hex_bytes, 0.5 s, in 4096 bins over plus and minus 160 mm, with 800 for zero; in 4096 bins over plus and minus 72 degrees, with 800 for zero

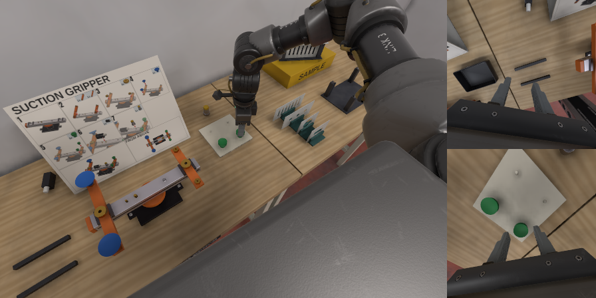R 62 599 501, 0 100 0, 1 0 100, 49. L -535 461 92, 0 100 0, 100 0 4, 43. Base. Head -30 56. Camera 1517, 0 83 56, 100 0 0

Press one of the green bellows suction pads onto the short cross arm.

7FF7F39558008008008DD8008008008008008009AF800800800800800
